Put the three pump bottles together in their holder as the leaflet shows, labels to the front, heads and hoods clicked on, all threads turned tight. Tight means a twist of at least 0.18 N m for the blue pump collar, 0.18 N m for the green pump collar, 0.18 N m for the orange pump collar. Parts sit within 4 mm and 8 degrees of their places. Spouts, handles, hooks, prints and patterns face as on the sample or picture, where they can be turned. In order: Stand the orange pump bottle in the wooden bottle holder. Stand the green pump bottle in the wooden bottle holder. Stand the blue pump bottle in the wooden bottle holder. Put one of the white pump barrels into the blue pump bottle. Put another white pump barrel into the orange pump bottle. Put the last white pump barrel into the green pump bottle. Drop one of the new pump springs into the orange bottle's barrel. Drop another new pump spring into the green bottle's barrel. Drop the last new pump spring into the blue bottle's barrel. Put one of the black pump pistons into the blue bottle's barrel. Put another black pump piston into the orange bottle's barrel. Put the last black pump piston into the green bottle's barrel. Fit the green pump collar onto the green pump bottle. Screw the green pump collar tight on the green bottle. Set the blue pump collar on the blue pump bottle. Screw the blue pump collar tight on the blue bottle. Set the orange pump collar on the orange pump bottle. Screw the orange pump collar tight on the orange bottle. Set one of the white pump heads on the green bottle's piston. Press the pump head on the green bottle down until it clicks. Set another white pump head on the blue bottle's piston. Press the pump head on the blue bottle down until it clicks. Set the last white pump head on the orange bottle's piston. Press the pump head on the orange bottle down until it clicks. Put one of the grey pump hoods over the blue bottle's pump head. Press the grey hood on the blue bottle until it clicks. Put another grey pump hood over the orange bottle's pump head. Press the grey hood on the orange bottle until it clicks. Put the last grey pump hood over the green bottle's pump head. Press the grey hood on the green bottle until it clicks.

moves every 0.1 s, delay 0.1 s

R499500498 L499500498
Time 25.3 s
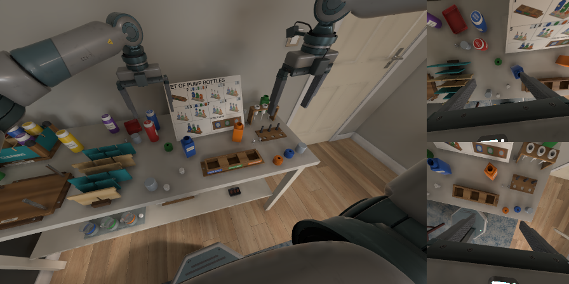C547 R565571349500600500595500532128e629492294 L441586364500600500595500532128e388537300

B501497500
B502489499
B504478497
L503501500 B506467495
R505503501 B508457494
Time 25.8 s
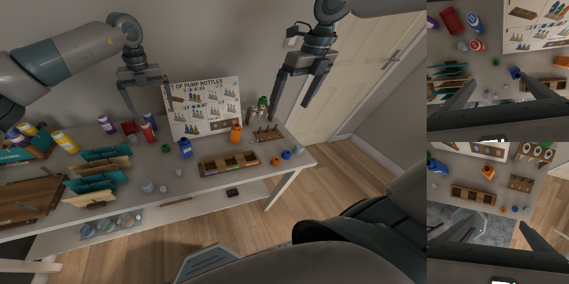C547 R565570349500600500595500532128e631492295 L441586364501600500595500532128e390537300

L504501501 B509448493
B510442492
B511438491
B510436491
B510435491
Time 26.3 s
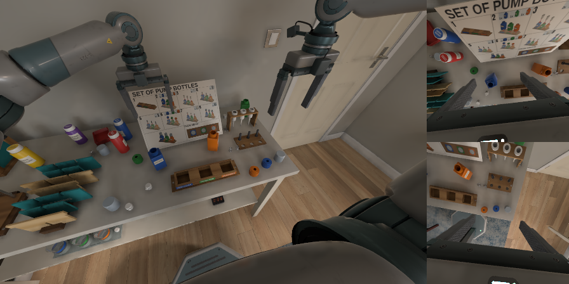C548 R564571347500600499595501532128e629491289 L441586362500600499595500532128e387536295

B509437493
B509441493
B509446493
B509453493
B508462495
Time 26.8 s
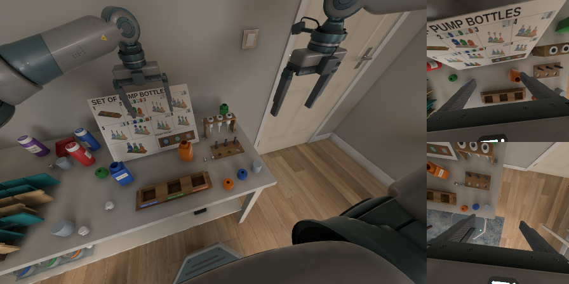C548 R566570343500600500595500532128e631491284 L442584359500600500595500532128e385534291

B507472496
B505482497
hold
hold
hold
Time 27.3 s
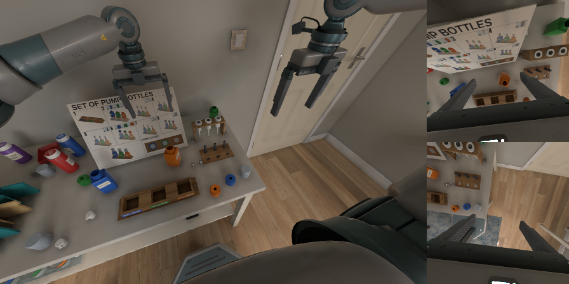C548 R566570343500600500595501532128e633491285 L442584359500600499595501532128e387534292

hold
hold
hold
hold
hold
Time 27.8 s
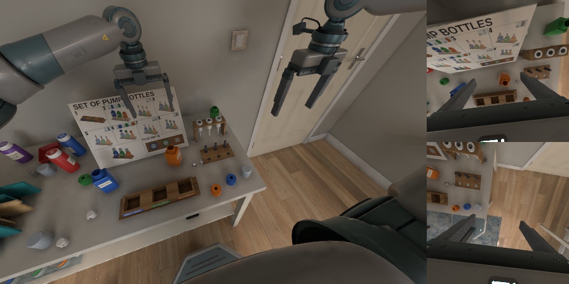C548 R566570344500600500595501532128e634492285 L443584359500600500595500532128e388534293

R499500497 L499501495500500500460
R499501498 L505506489500499500460e506502504
L512513480500499500460e502500501
L519523467500497500500e497505499
L524531457501496500500
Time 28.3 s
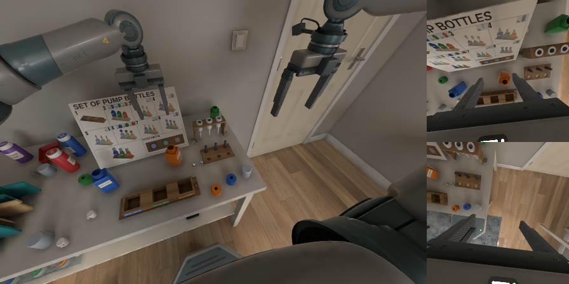C548 R566570344500600500595500532128e634492285 L445588355499600500594501533073e387533292

L527539454500496499500
L527545457500496499500
L521547471500496499500
L514545486
L507540497
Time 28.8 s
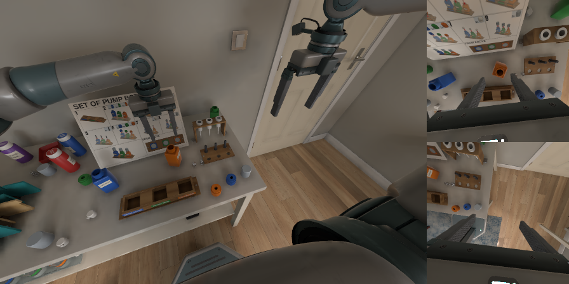C548 R566570344500600500595500532128e634492286 L454602342500600501592500538073e384538291

L502533502
L500522503
hold
hold
hold
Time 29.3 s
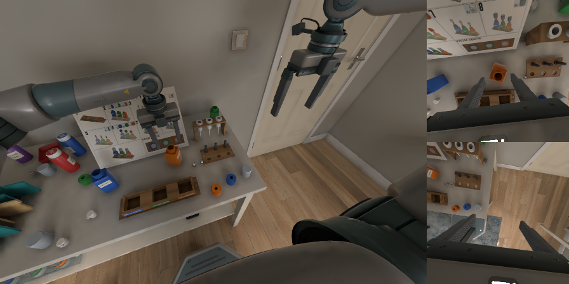C548 R566570344500600500595500532128e634492285 L455612343500600500592500539073e385546292

hold
hold
hold
L500500497
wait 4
L501507498
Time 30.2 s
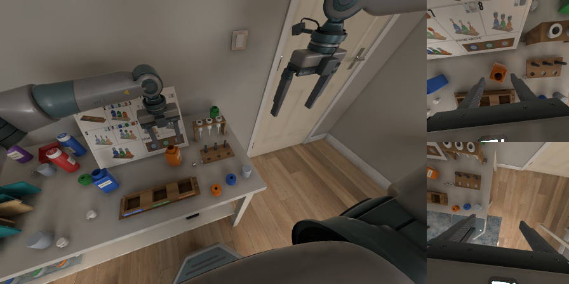C548 R566570344500600500595500532128e634492285 L455612343500600500592500539073e384546292

L501513498499500500500
L501519498
L501520499
L501519499
L500516498
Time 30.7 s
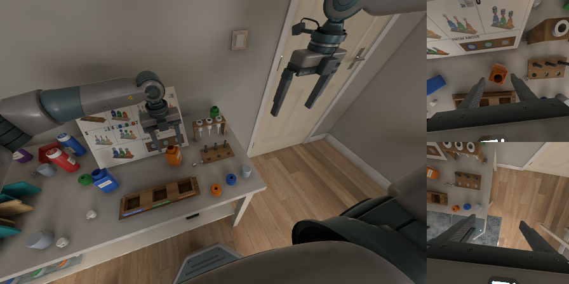C548 R566570344500600500595500532128e634492285 L455618343500600499592500539073e385549293

L500511498
hold
hold
hold
hold
L500500498500500500460
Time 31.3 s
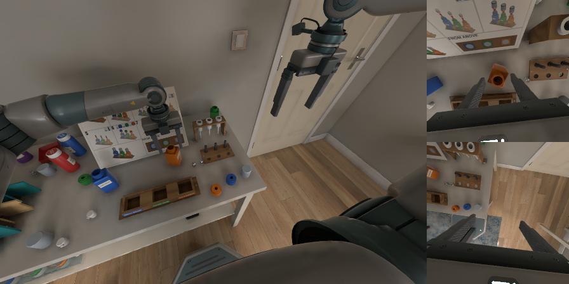C548 R566570344500600500595500532128e634492285 L455621343500600499592500539073e385551293

L500500498500500500460
L500500498500500500469
hold
L500499498
L500493498500502500500
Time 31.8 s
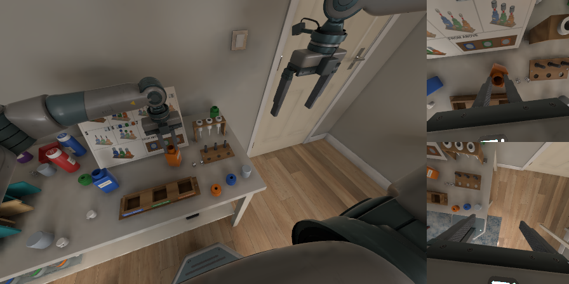C548 R566570344500600500595500532128e634492285 L455621342500600499592500539033e385551293

L501486497500505500500
L502481495501511500500
L503478492501516500500
L504476489500521500500
L505475487500523500500
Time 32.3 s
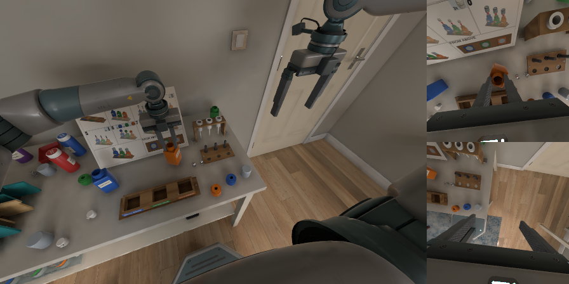C548 R566570344500600500595500532128e634492285 L456615341500600500596500528033e385548293

L506474484499525500500
L507474481500525500500
L508473479500525500500
L508473476500525500500
L508472474500525500500
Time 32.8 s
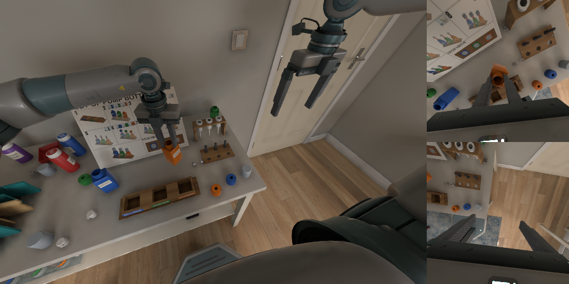C548 R566570344500600500595500532128e634492285 L458604334499600500600501491033e384541292

L509472471499525500500e501487499
L510472468499525500500e501488499
L511472464499525500500
L513475458499525500500
L516480454500525500500
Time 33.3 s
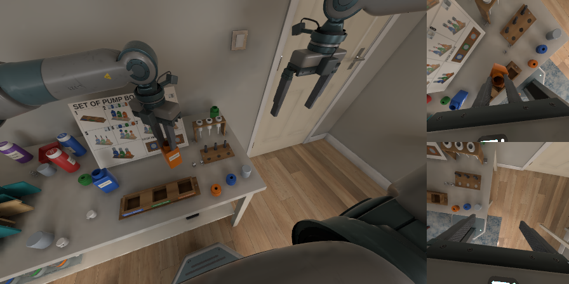C548 R566570344500600500595500532128e634492286 L462594324499600500592500462033e384536291

L519492453499525500500
L522505457499523500500
L520520469499519500500
L517531482500513499500e507526509
L512535492500508499500
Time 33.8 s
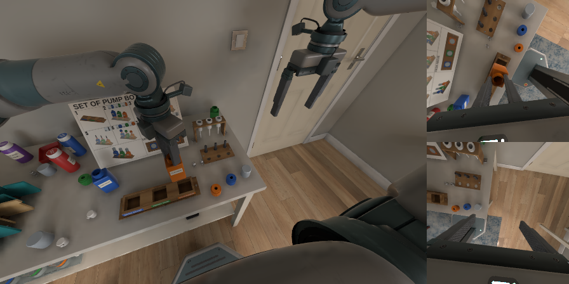C548 R566570344500600500595500532128e634492286 L469594309499600500577501436033e387534293

L508532497
L505522499
hold
hold
hold
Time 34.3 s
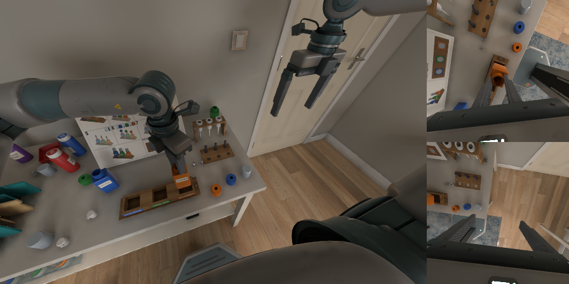C548 R566570344500600500595500532128e634492286 L472604308500600500573500432033e389541295

hold
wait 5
L500507498
L500514498
L500521498
L500522498
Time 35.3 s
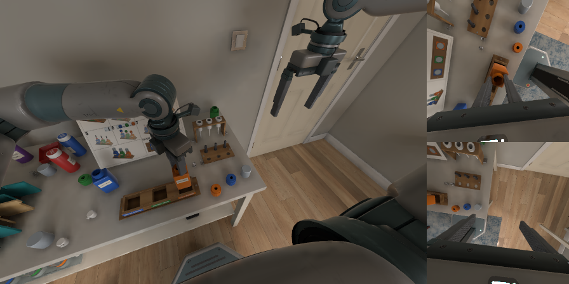C548 R566570344500600500595500532128e634492286 L472606308500600500573500432033e389542295

L500523498
L500522497
L500522498
L500522498
L500520498
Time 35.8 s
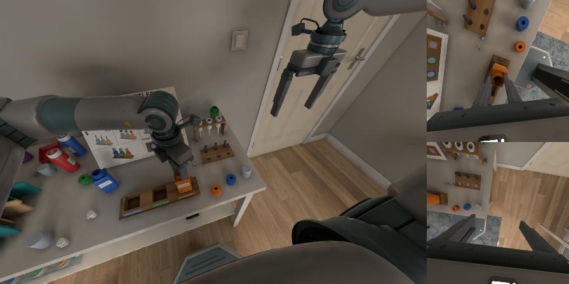C548 R566570344500600500595500532128e634492286 L472615308500600500573500432033e389549295

L500516498
L500511498
hold
hold
hold
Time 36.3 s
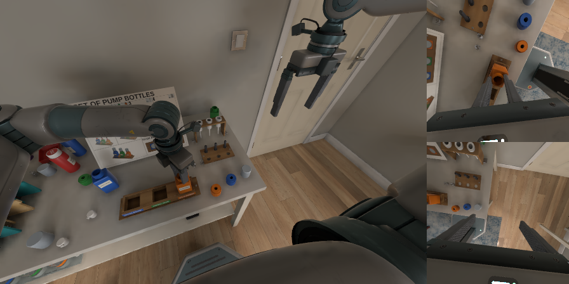C548 R566570344500600500595500532128e634492286 L471620308500600500573500432033e389553295

hold
R501500498
R502499498
R504498499501501501500
R505497500501502501500
R508497500501503502500
R510497501502504503500
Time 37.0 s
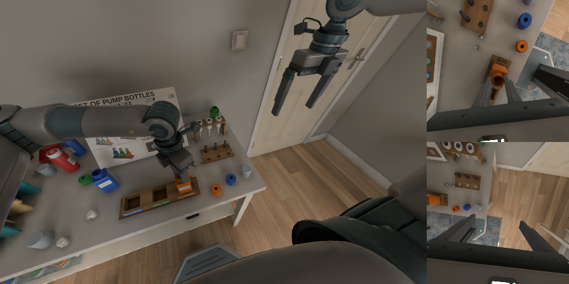C548 R567570344499600500595501531128e635493285 L471620308500600500573500432033e389553295

R512496501502505503500e499502505
R514496502502506504500e500502503
R516495502502507504500e501503502
R518496503502507505500e503506502
R519496503502508505500e505509502
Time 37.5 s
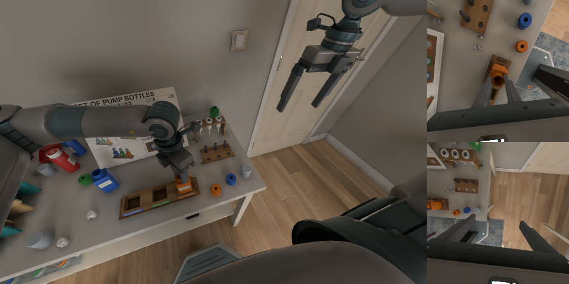C548 R572569346494600503597505524128e640497281 L471620308500600500573500432033e389553295

R521497504503508506500e506511501
R521498504503508507500e508514500
R522499504503509508500e509516499
R522500503502509508500e509517500
R522501503502509509500e509518500
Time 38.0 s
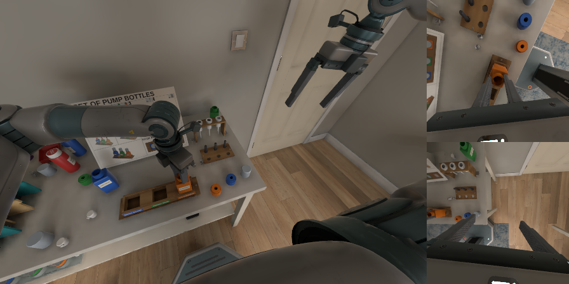C548 R580568349485599508598514514128e647506275 L471620308500600500573500432033e389553295

R521503503502509509500e508519501
R519505503501508509500e508519501
R517508504501508510500e506519503
R514509505501507510500
R511511506501507511500
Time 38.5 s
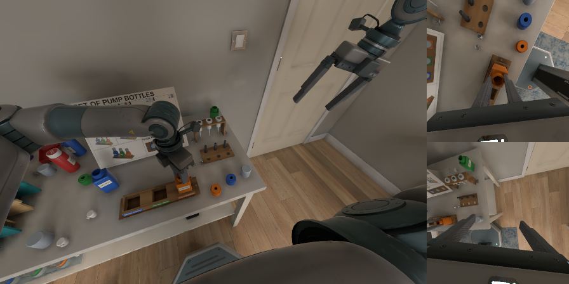C548 R587570352472595512596528503128e655520269 L471620308500600500573500432033e388553295

R507512507501506511500e504527513
R502514508501505511500e504537519
R497515509500503511500e502551530
R492516511500502510500e500558536
R487515512500501510500e497563542
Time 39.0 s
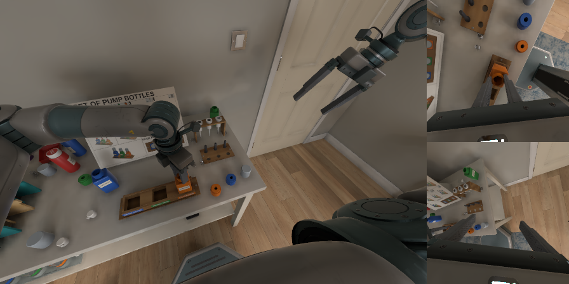C548 R588574357459590515591542497128e658529268 L471620308500600500573500432033e388553295

R482514514500500510500e494565548
R476513515500499510500
R470511518500498510500
R465508520500497509500e479569564
R461504520500496508500e473566566
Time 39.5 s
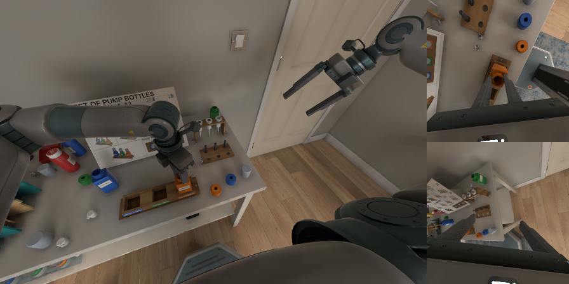C548 R580578364447584514584554496128e658542276 L471620308500600500573500432033e388553295

R458502519500495507500e468556567
R456501518500494505500e464545566
R454500516500493503500e461534565
R454500514500492501500e459524563
R455500511500491499500e458515560
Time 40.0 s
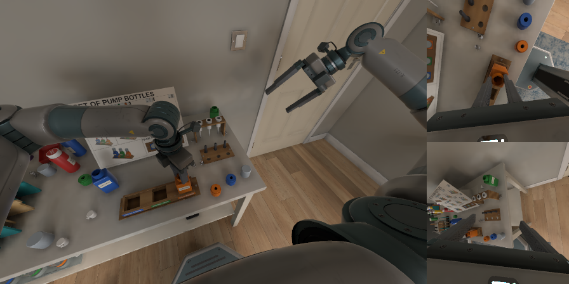C548 R562579372440579509580560503128e648559298 L471619308500600500573500432033e388553295

R457501509500491497500e458507556
R459502506499490494500e457500554
R463503504499490492500e456494552
R466503503500490490500e456490549
R469502502500490489500e457486545
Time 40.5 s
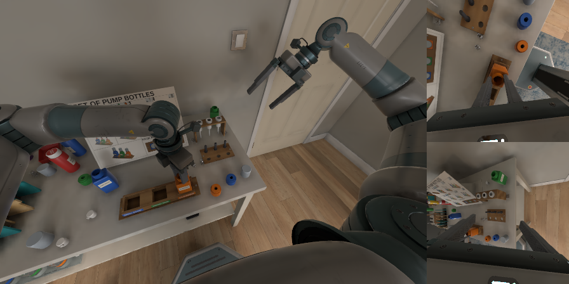C548 R546580375446584500583554513128e636557313 L471619308500600500573500432033e389553295

R473501502501490488500e456482543
R477500501501490487500e457480539 Le496506498
R480498501501491487500e457478536
R483497501501492487500e458476533
R486495501502493486500e460474529
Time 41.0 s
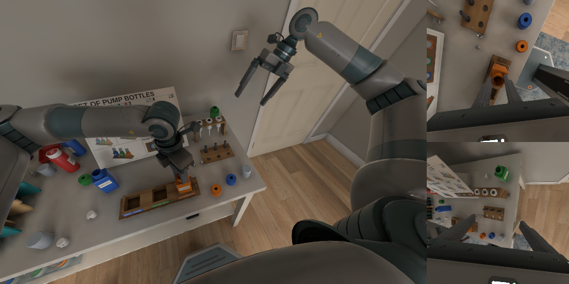C548 R538580376459591494588541523128e627551323 L471620308500600500573500432033e389553295

R489493502502494486500e461473526
R491492502503494487500e463472523
R493490502503495487500e463472521
R496489502503496488500e466474518
R498489502503496488500e466476517
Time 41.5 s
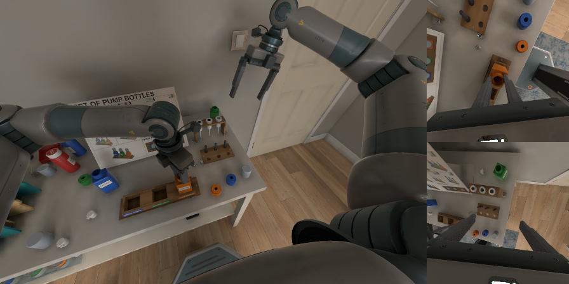C548 R534578378477597494592524532128e618540329 L471620308500600500573500432033e389553295

R499489503503497489500e469477514
R500489502503497489500e468478514
R501489502503498490500e471481512
R501489501503499491500e472482511
R501490501502499493500e474485510
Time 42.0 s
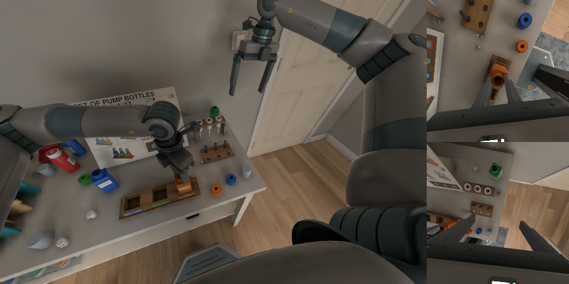C548 R535573379492600497593509536128e611529331 L472620308500600500573500432033e389553295

R501491501502499494500e475487510
R501493500501500495500e478491509
R501495500501500496500
R500496499501500497500
hold
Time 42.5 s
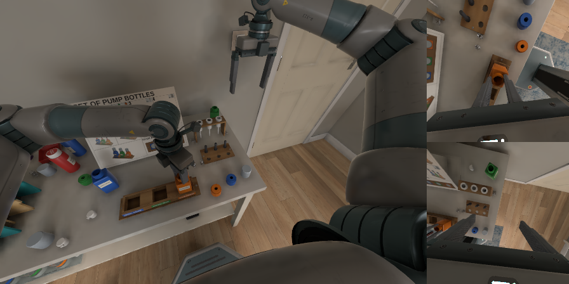C548 R535571380499600499593501537128e607524332 L472620308500600500573500432033e389553295

hold
hold
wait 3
R499500496
hold
hold
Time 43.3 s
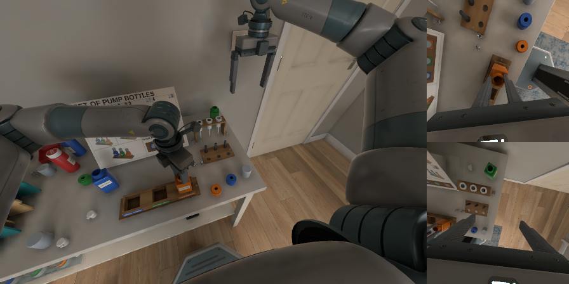C548 R535570380500600500593500537128e607523332 L472620308500600500573500432033e389553295

hold
hold
R499500498500500500460 L501501498500500500540
R499500498500500500460 L501501498500500500540
R499500498500500500460 L501501498500500500523
R499500497500500500486
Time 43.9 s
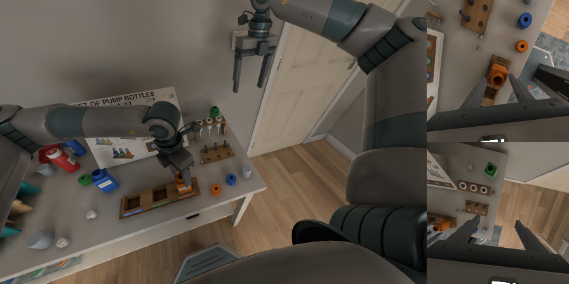C548 R535570380500600500593500537077e607523331 L472620308500600500573500432073e389553295

hold
hold
R496503502 L500494499
R490510510 L500484499
R480519520500499500500 L494471499500498500500
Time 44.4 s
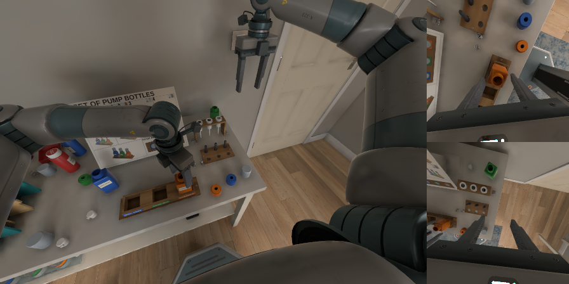C548 R535570380500600500593500537074e606523332 L472619308500600500573500432073e389552295

R471529531 L483461498500496500500
R463537538 L468458498500493500500
R458542542501499500500 L453461498500491500500e456478468
R456544543 L441467497500491500500e449486460
R455544544 L435473497500490500500e446491454
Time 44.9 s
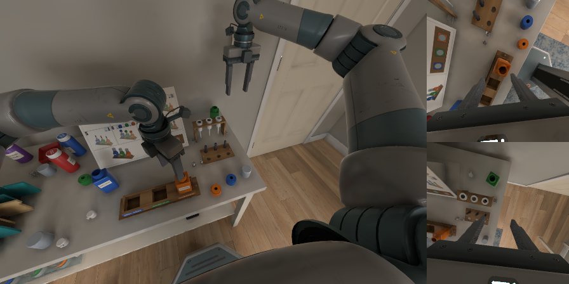C548 R523583394500600499593500538074e590528340 L461605308500600500578500437073e378542287

R456544544501499500500 L431479497500490500500
R457545544 L430483497500490500500
R463546539 L429486498500490500500
R472546530 L428489497500490500500
R482543521 L428492497500489500500e463509449
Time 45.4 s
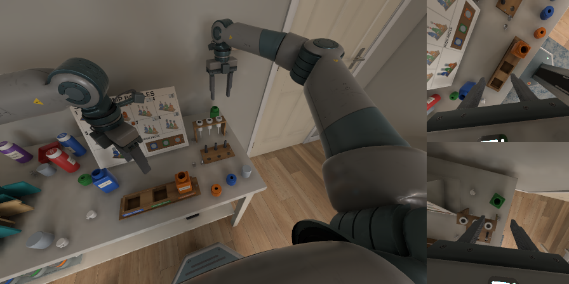C548 R507600411500600498592500539074e567537347 L435597308500600500586500448073e358540266

R488538512502499500500 L428495496500489501500e467508450
R493528506 L428499497500489501500
R497518502 L428504498500489501500
L432512499500489501500
L439520501500489500500
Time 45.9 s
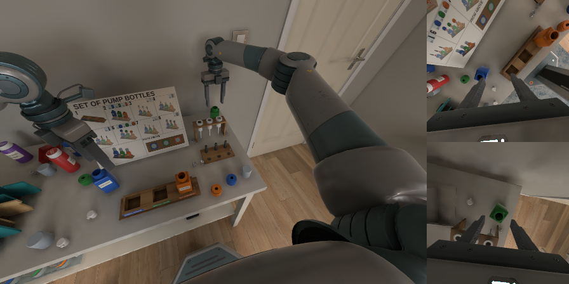C548 R503611416501600500592500539074e562543348 L409596307500600500592499460073e348542248

L453527504501490501500
R499501495 L472534507
L488535509501497501500
L499533509
L502525507
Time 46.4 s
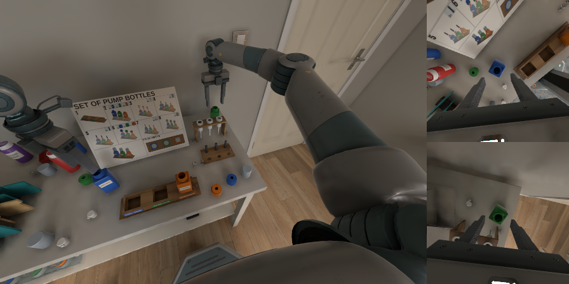C548 R504612417501600500592499539074e562543348 L392606310500600500596500471073e343549238

hold
L502507501
L502502499500500500500
Le505501514
L502500499
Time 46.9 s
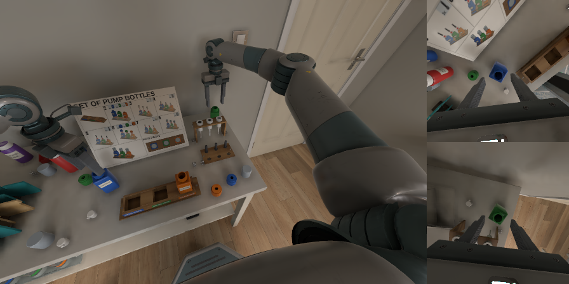C548 R504612417500600500592500538074e562543348 L392612311500600500596500471073e343552239

hold
R498501494
hold
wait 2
L503500500
hold
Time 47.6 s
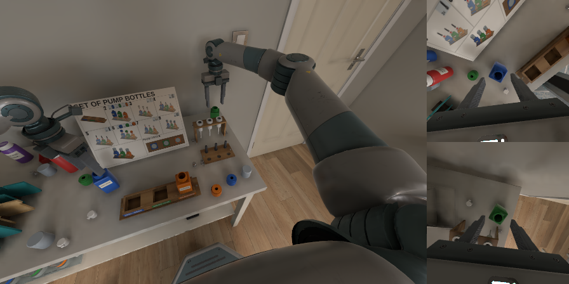C548 R504613417500600500592499538074e562543348 L392613311500600500596500471073e343551239

hold
hold
hold
R498507495500498501500
R498514496
R499520496
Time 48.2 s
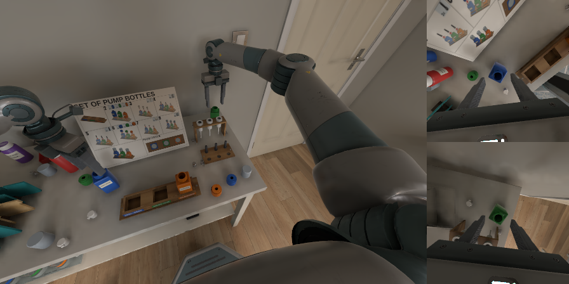C548 R503614417500600500592500539074e562544348 L393613312500600500596500471073e343551239

R499521496499498500500
R499519495
R498516495500498500500
R498512494
hold
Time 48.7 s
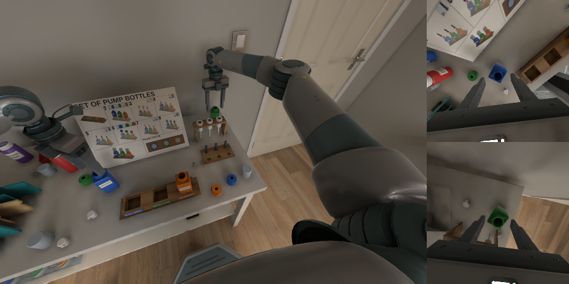C548 R504620418500600499592500539074e561547348 L393613312500600500596500471073e343551239

hold
hold
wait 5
R498501494500498500460
R498501494500498500460
R498501494500498500460
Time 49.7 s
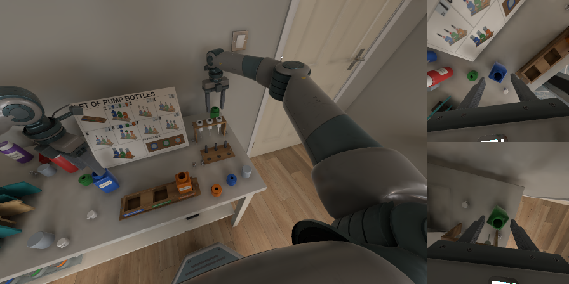C548 R504621418500600500592500539059e561548348 L393613312500600500596500471073e343551239

R498501493500499500485
hold
hold
R497495493500499500495
R497487493500500500500
